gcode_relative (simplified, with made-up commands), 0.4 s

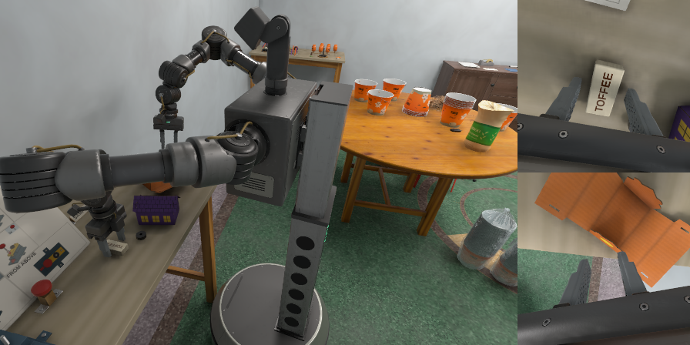R 502 -77 137, 0 19 -98, 89 45 8, 37. L 426 353 22, 0 0 -100, 10 -99 0, 59. Base. Camera -178 820 712, 26 -80 -54, -94 -33 4

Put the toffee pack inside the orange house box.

T2 G91 G1 X0.0 Y0.0 Z0.0 A0.0 B0.0 C0.0 S30.8
